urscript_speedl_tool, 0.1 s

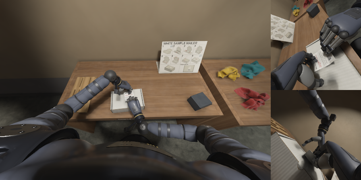R -38 613 300, -16 62 77, -39 -76 53, 0, tips 17 45 123, 18 57 125, 4 54 124, -11 47 120, -28 53 110. L -87 623 369, -21 98 -5, -94 -21 -28, 61, tips 15 -8 124, 21 -83 125, 4 -85 125, -13 -86 122, -28 -88 109. Base. Head 8 57. Camera 720, 0 84 54, 100 0 0

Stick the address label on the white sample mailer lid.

speedl(in_tool([-0.006, 0.009, 0.007, -0.02, 0.04, -0.09]), a=5) # right
rq_move(255) # right
set_thumb([0.004, -0.016, 0.003]) # right
set_index([0.014, 0.019, 0.004]) # right
set_middle([0.001, 0.022, 0.003]) # right
set_ring([0.000, 0.011, 0.000]) # right
set_little([0.000, 0.012, 0.000]) # right
speedl(in_tool([0.000, 0.000, 0.000, 0.00, 0.00, 0.00]), a=5) # left
rq_move(74) # left
set_thumb([0.000, 0.000, 0.000]) # left
set_index([0.000, 0.000, 0.000]) # left
set_middle([0.000, 0.000, 0.000]) # left
set_ring([0.000, 0.000, 0.000]) # left
set_little([0.000, 0.000, 0.000]) # left
set_base([0.000, 0.000, 0.00])
set_head([0.00, 0.00])
